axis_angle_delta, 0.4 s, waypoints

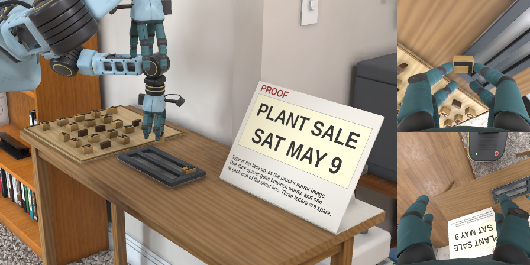R 343 -279 425, 0 0 -100, 0 100 0, 112, tips 19 -66 131, 19 66 131, -19 66 131, -19 -66 131. L 459 184 77, -3 10 -99, -43 -90 -8, 30, tips 19 22 131, 19 -24 131, -19 -18 130, -19 18 130. Base. Camera 47 -1586 736, 28 90 -34, 95 -30 0

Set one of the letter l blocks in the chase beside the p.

right position: 0.0 -0.1 0.0; rotation: 0.93 -0.26 -0.28 0.1; thumb: 0.0 0.0 0.0; index: 0.0 0.0 0.0; middle: 0.0 0.0 0.0; ring: 0.0 0.0 0.0
left position: 2.8 -12.1 -0.5; rotation: 0.08 -0.08 -0.99 35.4; gripper: 1.5; thumb: 0.0 -0.2 -0.1; index: 0.0 0.3 -0.1; middle: 0.0 -0.2 0.0; ring: 0.0 0.3 0.0
